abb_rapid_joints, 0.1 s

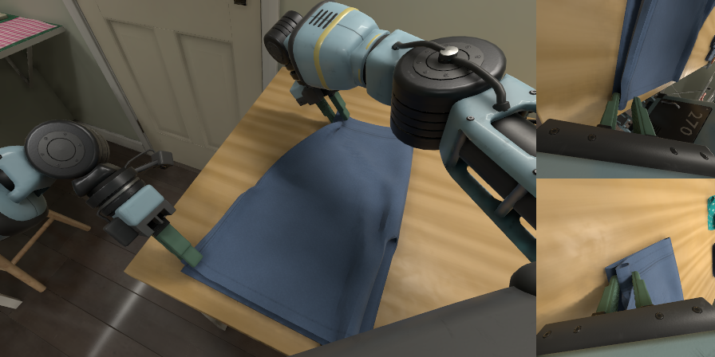R joints 126 8 -110 32 82 -112 61, 645 -300 811, -32 -57 -76, -55 -54 64, 22. L joints 107 39 -77 108 119 -80 19, 389 65 807, -52 -48 -71, -51 -49 71, 22. Torso joints 278. Base. Head -14 52. Camera 226 -19 1171, 60 -15 -78, -25 -97 0
T_ROB_R: MoveAbsJ [126.3,8.1,-110.3,32.2,81.9,-112.3,61.1], vmax, fine, tool0;
T_ROB_R: g_MoveTo 22.1;
T_ROB_L: MoveAbsJ [106.7,38.6,-77.1,108.3,119.1,-79.7,19.3], vmax, fine, tool0;
T_ROB_L: g_MoveTo 21.5;
Set_torso [277.5];
Set_base [0.0,0.0,0.0];
Set_head [-14.3,51.6];

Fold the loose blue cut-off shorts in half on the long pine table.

T_ROB_R: MoveAbsJ [126.9,8.5,-109.8,33.1,82.1,-112.5,61.6], vmax, fine, tool0;
T_ROB_L: MoveAbsJ [107.1,38.8,-76.7,108.2,119.6,-80.3,19.3], vmax, fine, tool0;
Set_base [0.1,0.0,0.0];
